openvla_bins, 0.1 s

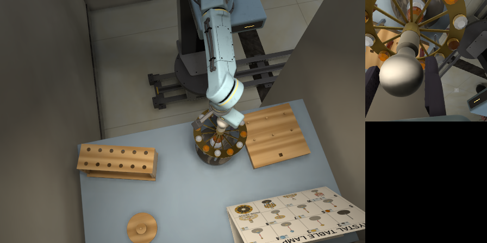R 115 -17 930, 2 34 94, -79 -57 22, 56. Base. Camera 1947, -2 -35 -94

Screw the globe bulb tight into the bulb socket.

128 128 129 128 127 125 198 128 128 128
